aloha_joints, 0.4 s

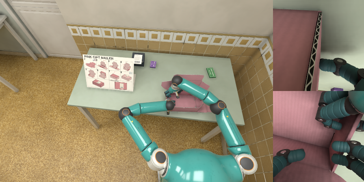R joints 132 18 -74 50 89 -97 -46, 600 85 82, 11 -6 -99, -27 96 -8, 40, tips 0 -29 129, 12 28 130, -12 28 130. L joints 114 69 -78 122 62 -74 -7, 561 126 20, 52 -9 -85, 6 100 -7, 5, tips 0 9 125, 12 -14 126, -12 -13 128. Torso joints 319. Base. Camera -15 318 1174, 51 5 -86, 4 -100 -3
[1.984, 1.206, -1.354, 2.138, 1.080, -1.292, -0.120, 0.04, 0.000, 0.009, 0.125, 0.012, -0.014, 0.126, -0.012, -0.013, 0.128, 2.300, 0.318, -1.287, 0.875, 1.549, -1.690, -0.800, 0.32, 0.000, -0.029, 0.129, 0.012, 0.028, 0.130, -0.012, 0.028, 0.130, 0.319, 0.000, 0.000, 0.000]

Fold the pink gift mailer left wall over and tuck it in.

[1.967, 1.196, -1.367, 2.127, 1.070, -1.281, -0.119, 0.00, 0.000, -0.005, 0.117, 0.012, -0.005, 0.122, -0.012, 0.000, 0.122, 2.282, 0.313, -1.292, 0.872, 1.540, -1.679, -0.805, 0.32, 0.000, -0.029, 0.129, 0.012, 0.029, 0.131, -0.012, 0.028, 0.130, 0.318, 0.000, 0.000, 0.000]
